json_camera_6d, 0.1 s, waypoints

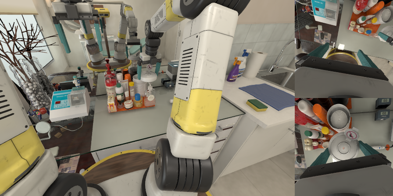R 4 -140 745, -11 69 72, 89 -25 38, 107. L -250 -198 482, 0 82 57, 96 -16 23, 110. Camera 520, 0 -82 -57
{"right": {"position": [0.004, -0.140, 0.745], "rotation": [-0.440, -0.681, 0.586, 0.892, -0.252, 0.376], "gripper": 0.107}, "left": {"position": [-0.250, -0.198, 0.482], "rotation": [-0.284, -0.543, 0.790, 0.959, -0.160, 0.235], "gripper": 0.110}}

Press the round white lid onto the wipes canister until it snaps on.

{"right": {"position": [-0.026, -0.171, 0.808], "rotation": [-0.429, -0.704, 0.566, 0.895, -0.249, 0.369], "gripper": 0.098}, "left": {"position": [-0.250, -0.198, 0.482], "rotation": [-0.284, -0.543, 0.790, 0.959, -0.160, 0.235], "gripper": 0.110}}
